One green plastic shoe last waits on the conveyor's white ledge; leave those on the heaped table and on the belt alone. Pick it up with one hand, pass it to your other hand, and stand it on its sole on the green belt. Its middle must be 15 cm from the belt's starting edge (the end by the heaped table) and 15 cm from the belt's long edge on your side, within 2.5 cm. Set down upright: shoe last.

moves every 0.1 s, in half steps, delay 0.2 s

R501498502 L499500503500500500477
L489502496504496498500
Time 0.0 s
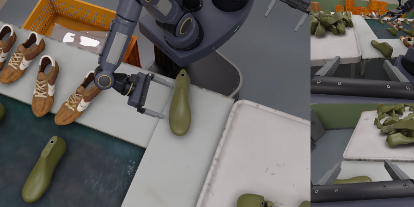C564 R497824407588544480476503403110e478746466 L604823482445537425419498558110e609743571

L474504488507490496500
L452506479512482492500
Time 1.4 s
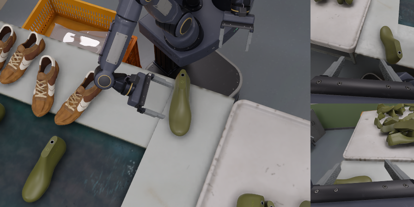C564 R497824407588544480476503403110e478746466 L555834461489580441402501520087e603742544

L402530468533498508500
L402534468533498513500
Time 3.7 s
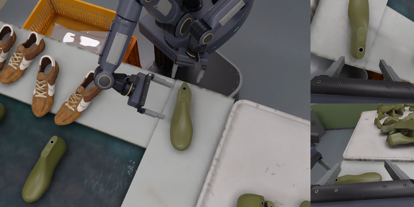C564 R497824407588544480476503403110e479746466 L514854443479593471403482514087e584763500

L492512448463496489500
L492522453465498488500
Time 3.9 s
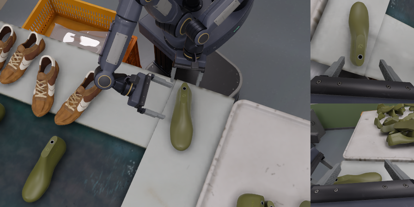C564 R497824407588544480476503403110e479746466 L513854437484590461402488514084e578762501

L495534458468498489500
L496544460473498491500
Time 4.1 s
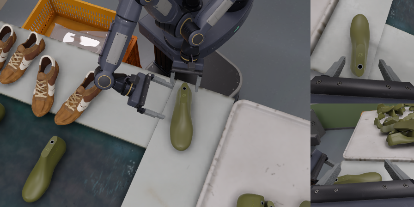C564 R497824407588544480476503403110e479746466 L512856432488585449401494514084e570761502

L497548466e432528493
L498546468495500498500e458534483
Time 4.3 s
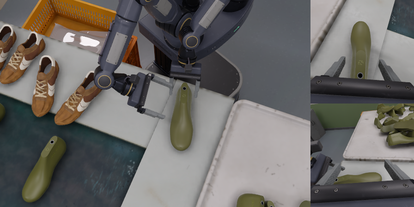C564 R497824407588544480476503403110e479746466 L512861427491580441401499514084e561763502

L498536474e479530479
L500526482498498501460e491524482
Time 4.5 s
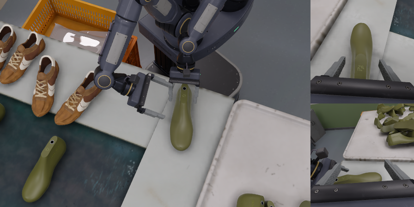C564 R497824407588544480476503403110e479746466 L511866423491579440401500514084e556766501

L498510492498500501460e496512491
L500504500500500500460
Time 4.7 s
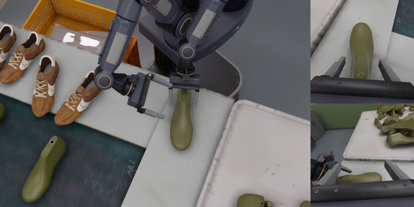C564 R497824407588544480476503403110e479746466 L511869421492579439401500514084e555769499

hold
L501498502500500500460
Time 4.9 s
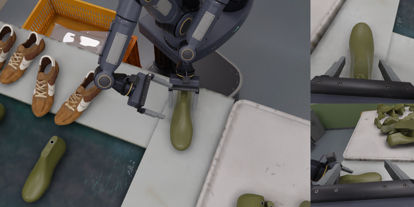C564 R497824407588544480476503403110e479746466 L511870421491579439401500514080e555769498

L501498502500500500460
L499498503500500500460
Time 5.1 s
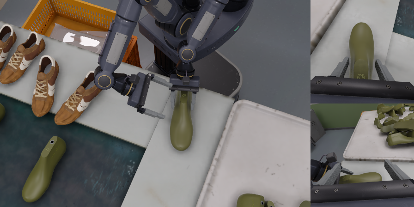C564 R497824407588544480476503403110e479746466 L511870421492579439401500514055e555769498

L499498503500500500490
L499498503500500500490
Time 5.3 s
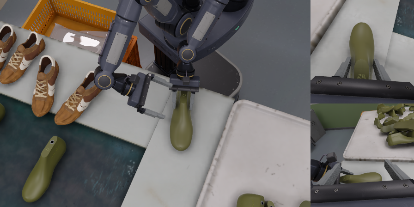C564 R497824407588544480476503403110e479746466 L511870421492579439401500514054e555769498

L501498502500500500490
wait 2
R502502504499498503492 L501486502
R503508505 L503474501
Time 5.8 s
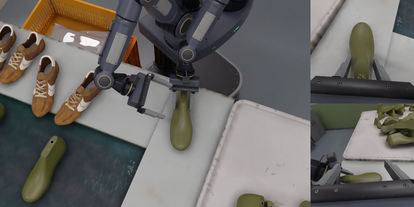C564 R497824407588544480476503403110e479746466 L511870421492579439401500514054e555769498

R504512507500496504500 L505462497498506501500
R504514507500496504500 L507464496498512501500
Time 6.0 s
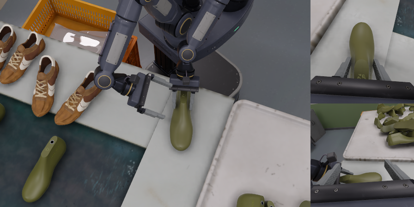C564 R497825407587545481477503403110e479746466 L511868421492579440401500514054e557769498

R505518506501496506500 L506468495498520501500
R506522508499494507500 L505476496498526501500
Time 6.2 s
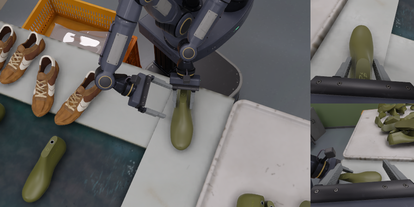C564 R498827407587546482478503402102e478746466 L512865420490579440401500517053e561767498

R507524510500492509500 L505480496498532501500
R508526512500492509500 L505482497498538501500
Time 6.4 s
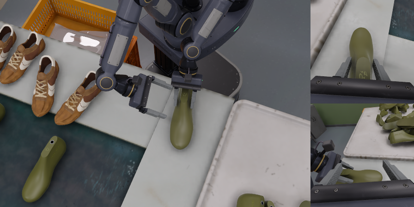C564 R498829408586548483480503402102e478746465 L512862419485579441403500524053e566767497

R508528512500492509500 L507484496498540501500
R510530511501492511500 L508484494498540501500
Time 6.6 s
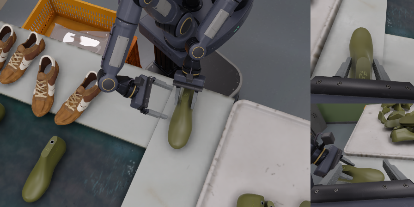C564 R499832408585551486483502402102e478747465 L513860419477579443407500536053e574768495

R509530509501492511500 L508484494498540501500
R509528509498492510500 L508486494498540501500
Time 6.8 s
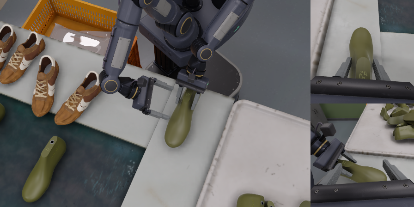C564 R500835409584553488485501401102e477747464 L514859418469579446413499549053e584771492

R507526510498492510500 L509488496498540501500
R509524509500494509500 L511488495498540501500
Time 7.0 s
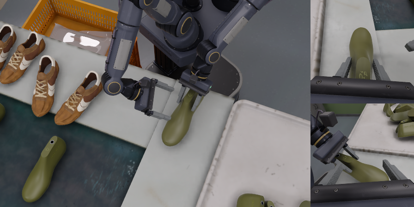C564 R501838410582556491488501401102e477747463 L514858417461578451421499561053e593777489

R509524509500494509500 L513488494496542502500
R509522509500494509500 L511490495497542504500
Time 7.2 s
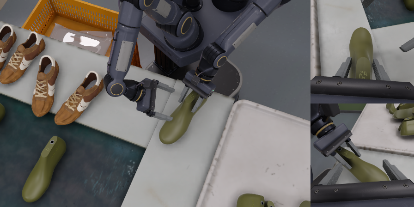C564 R501841411580559493491500400102e477748462 L515857417455578458431499572053e601785487

R508520507501494506500 L512490497497540504500
R510518506501494506500 L512490497498540501500
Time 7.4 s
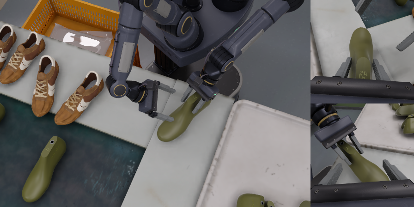C564 R503844411579562495493500400102e477748462 L517856416448578464442499582053e607793485

R510516506499494507500 L513492496498540501500
R507514505499496507500 L513494496498540501500
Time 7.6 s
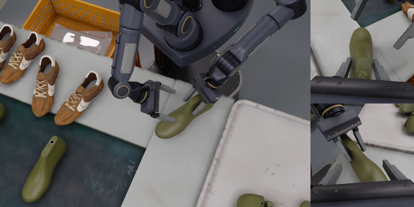C564 R503846412577563497495500400102e476749461 L518855415443577472455499589053e609800484

R507512505500496504500 L513494496496538502500
R507510505500496504500 L512494497496534502500
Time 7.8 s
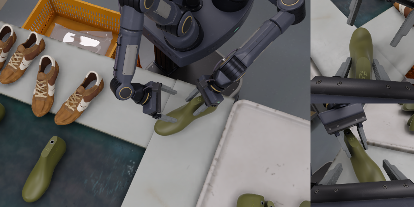C564 R504848412576566498497500400102e477749461 L520855414439577481469499595053e609805482

R509510505 L510496497498528501500
R509510505499498503500 L509496500498524501500
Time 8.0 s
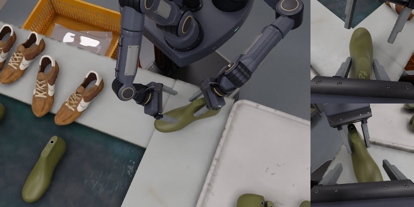C564 R505849412575567499499500400102e476749460 L521855413437577489482499598053e607809481

R508508503 L507496501498518501500
R506504504 L505496502498512501500
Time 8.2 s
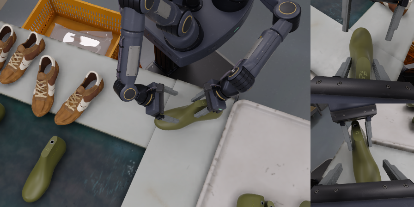C564 R506851413574568500500500400102e476749460 L522855413436577495492500600053e604811480

R504502503
L501496502500502500500
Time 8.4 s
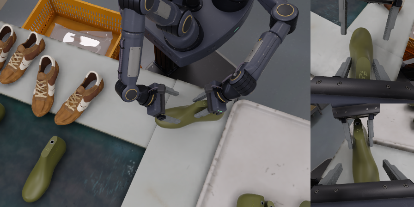C564 R507851413573568500500500400102e476749459 L523855413435576499498500600053e603811479

hold
hold
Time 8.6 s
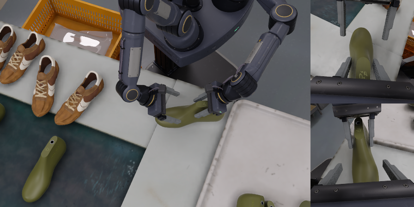C564 R507852413573568500500500400102e476749459 L523855413435576500500500600053e603811479

hold
hold
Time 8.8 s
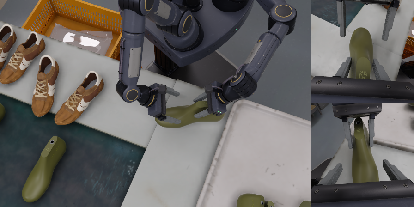C564 R507852413573568500500500400102e476749459 L523855413436576500500500600053e602812479

R500496504
R501496506
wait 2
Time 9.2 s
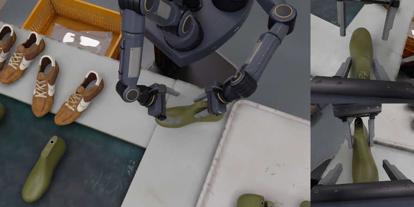C564 R507852413573568500500500400102e476749459 L523855413436576500500500600053e602812479

hold
R517512503500500496500
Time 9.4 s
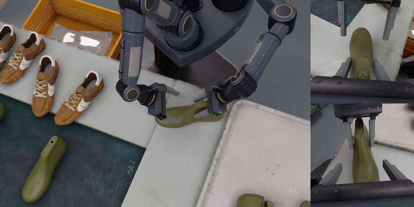C564 R507852413573568500500500400102e476749459 L523855413436576500500500600053e602811479

R535528503500500491500
R548542503501500488500
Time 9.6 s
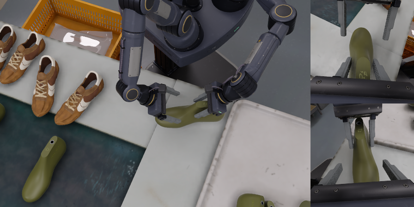C564 R508852413574567500500500400102e476750459 L523855413436576500500500600053e602811479

R555544502501500488500
R553542503
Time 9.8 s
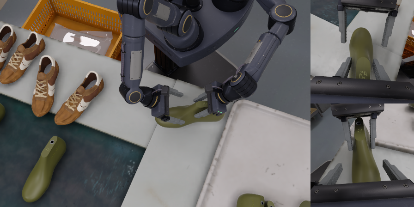C564 R513857413577564500500500400102e474753454 L523855413436577500500500600053e602811479

R546536504
R533524504497500499500
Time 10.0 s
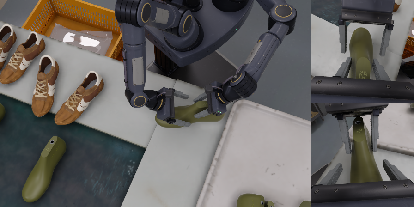C564 R519862413579561501500501400102e473756450 L523855413436577500500500600053e602811479

R522516505499500498460
R510508502500500500460
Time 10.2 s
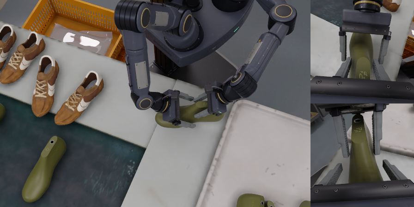C564 R523865413579561500500500400102e472758447 L523855413436576500500500600053e603811479

R505502502500500500460
hold
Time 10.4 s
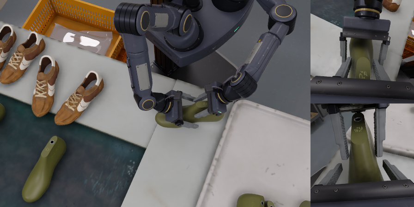C564 R524866413579561501500501400102e472759446 L523855413436576500500500600053e603811479

R501498502
R501498502498500501460
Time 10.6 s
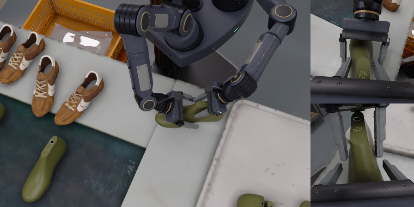C564 R524866413579561501500500400091e472759446 L523855413436576500500500600053e603811479

R500498504500500500460
R500498504500500500490
